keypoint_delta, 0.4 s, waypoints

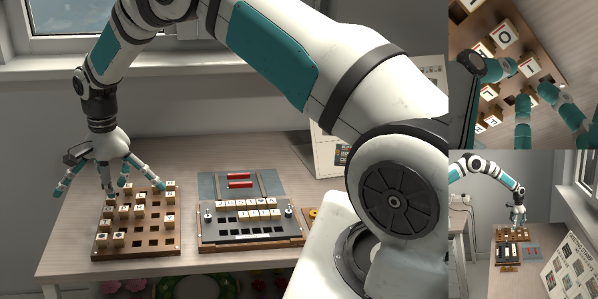R -257 544 820, 1 100 -1, -9 1 100, 31, tips 0 -23 147, 113 -36 129, 14 19 146, -14 19 146, -113 -36 129. Base. Camera 1350, 0 48 88, 100 1 0

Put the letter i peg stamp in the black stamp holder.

R493527501498500497497499506t500500500i500500500m501501500r499501501l500500500 B500500500
